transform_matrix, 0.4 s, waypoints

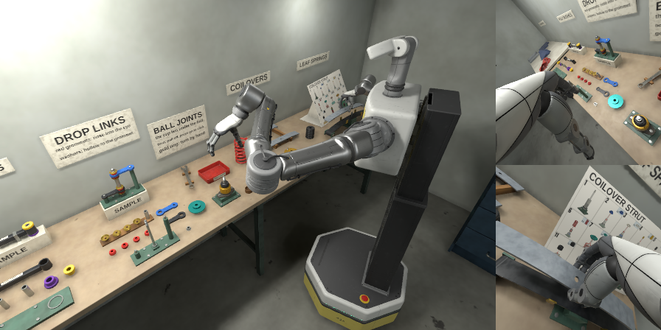R 323 -685 136, 1 1 -100, 92 -39 0, 39, tips 14 23 134, 25 78 135, 6 78 135, -11 47 60. L 589 341 369, 0 0 -100, -67 -74 0, 104, tips 9 10 133, 25 -112 135, 6 -113 135, -11 -113 131. Base. Camera 28 1125 987, 41 -69 -60, -88 -48 -5
right matrix: 0.389 0.921 0.008 0.323 0.921 -0.389 0.011 -0.685 0.013 0.003 -1.000 0.136; gripper: 0.039; thumb: 0.014 0.023 0.134; index: 0.025 0.078 0.135; middle: 0.006 0.078 0.135; ring: -0.011 0.047 0.060
left matrix: 0.742 -0.670 -0.003 0.589 -0.670 -0.742 0.005 0.341 -0.005 -0.001 -1.000 0.369; gripper: 0.104; thumb: 0.009 0.010 0.133; index: 0.025 -0.112 0.135; middle: 0.006 -0.113 0.135; ring: -0.011 -0.113 0.131
base: 0.000 0.000 0.000

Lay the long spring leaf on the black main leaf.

right matrix: 0.389 0.921 0.007 0.287 0.921 -0.389 0.002 -0.744 0.005 0.005 -1.000 0.116; gripper: 0.024; thumb: 0.016 0.059 0.121; index: 0.023 0.059 0.130; middle: 0.006 0.059 0.129
left matrix: 0.742 -0.670 -0.003 0.588 -0.670 -0.742 0.004 0.341 -0.005 -0.001 -1.000 0.369
